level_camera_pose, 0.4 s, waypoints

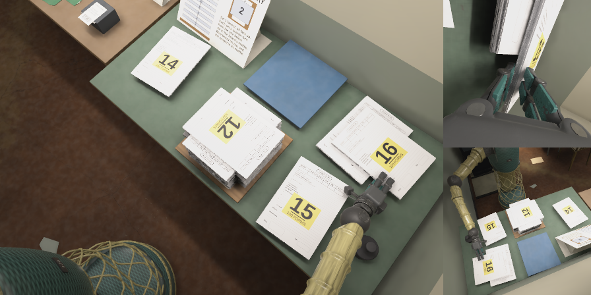R 494 1109 275, 65 42 63, 30 -91 29, 21. Base. Camera 1160, -6 93 35, 100 7 0
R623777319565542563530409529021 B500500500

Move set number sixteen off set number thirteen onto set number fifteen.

R623777319565540564529408528000
